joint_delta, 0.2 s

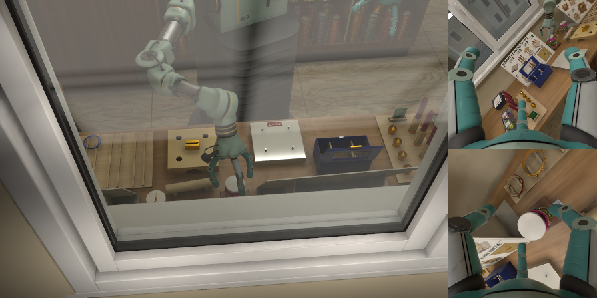R joints 93 45 -86 75 -133 86 14, 694 -358 140, 50 -6 -86, -86 10 -50, 99, tips 0 -58 147, 50 29 147, -50 29 147. L joints 14 69 20 126 131 -54 77, 434 274 350, 60 -79 -7, -79 -59 -15, 142, tips 0 82 147, 71 -41 147, -71 -41 147. Torso joints 255. Base. Camera 1416 -694 1294, -57 24 -78, 41 91 -2

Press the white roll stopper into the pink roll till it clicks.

R545508494515508546481501t500500500i500501500m500500500 L499500501500500500500500 B500500500
